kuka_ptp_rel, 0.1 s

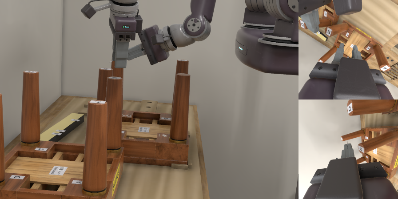R joints -54 39 25 99 71 -58 70, 476 84 1191, 89 -14 -44, -44 0 -90, 0. L joints 12 43 -14 116 -153 -39 -17, 468 219 1204, 6 -28 -96, -29 91 -29, 29. Torso joints 959. Base. Camera 329 1448 1391, 5 -97 -22, -100 -6 6

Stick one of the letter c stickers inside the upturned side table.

R: PTP_REL {A1 -0.13, A2 0.19, A3 -0.14, A4 -0.22, A5 0.26, A6 0.01, A7 -0.28}
L: PTP_REL {A1 0.22, A2 0.09, A3 0.00, A4 -0.09, A5 0.05, A6 -0.10, A7 -0.24}
SET_base({forward 0.0, left -23.3, turn_left 0.01})
